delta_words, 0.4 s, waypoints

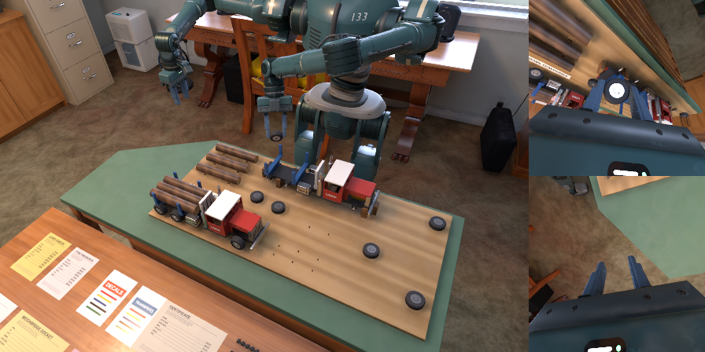R -344 659 1112, 0 100 0, -49 0 -87, 40. L -5 705 931, 0 88 -47, 100 0 0, 43. Base. Camera 845, -4 69 72, 100 6 0

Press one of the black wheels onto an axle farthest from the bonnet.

R right 0 L right 28 down 85 near 8 tipnear 17 cw 28 tipleft 4 close 11
